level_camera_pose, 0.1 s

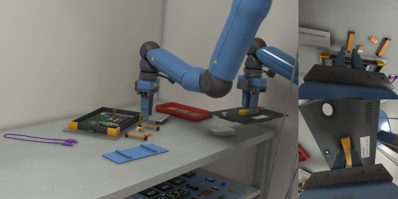R 381 363 1530, 0 100 0, 63 0 -77, 21. L 12 398 1546, -1 100 0, -35 0 -94, 23. Base. Camera 1317, 1 22 98, 100 -6 0
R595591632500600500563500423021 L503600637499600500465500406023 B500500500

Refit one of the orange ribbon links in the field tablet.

R595591632500600500563500423000 L506601634500600500465500406023
